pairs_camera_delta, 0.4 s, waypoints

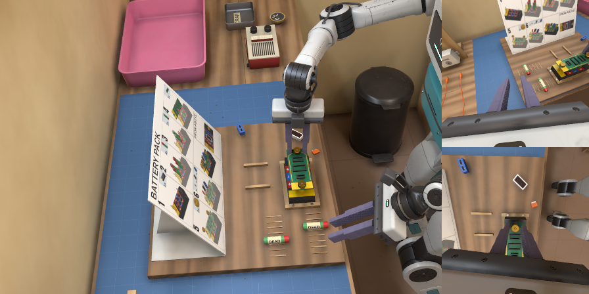R 209 1 1515, 9 66 75, 99 1 -13, 29. L 258 185 1241, -66 37 65, 20 -75 64, 30. Base. Camera 1266, -9 -66 -75

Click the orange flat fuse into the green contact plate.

R: position x=+16 y=-35 z=-25 rotation rx=-1.3 ry=-7.7 rz=-4.0 | L: position x=+1 y=+0 z=-1 | base forward=+1 left=+0 turn_left=+0.0
